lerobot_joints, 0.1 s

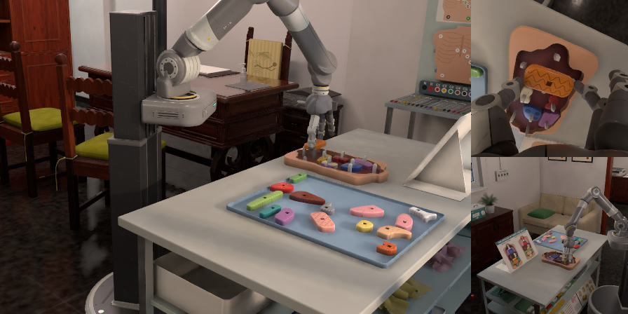R joints 15 40 41 112 -52 50 -43, 541 156 906, 1 0 -100, 21 98 0, 96, tips 0 -62 176, 30 113 166, 0 57 178, -30 115 165. Torso joints 783. Base. Camera 596 -1759 1450, -17 93 -31, 98 19 4
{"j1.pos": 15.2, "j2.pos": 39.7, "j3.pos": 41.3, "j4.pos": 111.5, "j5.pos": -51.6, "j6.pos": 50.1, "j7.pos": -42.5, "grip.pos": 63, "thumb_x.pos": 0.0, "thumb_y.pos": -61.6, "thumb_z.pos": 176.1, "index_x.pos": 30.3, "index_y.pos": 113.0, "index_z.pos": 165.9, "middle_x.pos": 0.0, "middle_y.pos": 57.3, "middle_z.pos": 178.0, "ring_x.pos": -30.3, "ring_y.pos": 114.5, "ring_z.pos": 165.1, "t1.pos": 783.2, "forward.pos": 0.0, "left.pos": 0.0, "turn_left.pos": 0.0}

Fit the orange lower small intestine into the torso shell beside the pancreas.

{"j1.pos": 15.2, "j2.pos": 39.6, "j3.pos": 41.3, "j4.pos": 111.5, "j5.pos": -51.5, "j6.pos": 50.2, "j7.pos": -42.5, "grip.pos": 53, "thumb_x.pos": 0.0, "thumb_y.pos": -46.1, "thumb_z.pos": 175.0, "index_x.pos": 30.3, "index_y.pos": 117.6, "index_z.pos": 162.0, "middle_x.pos": 0.0, "middle_y.pos": 34.8, "middle_z.pos": 176.1, "ring_x.pos": -30.3, "ring_y.pos": 119.3, "ring_z.pos": 161.6, "t1.pos": 783.2, "forward.pos": 0.0, "left.pos": 0.0, "turn_left.pos": 0.0}
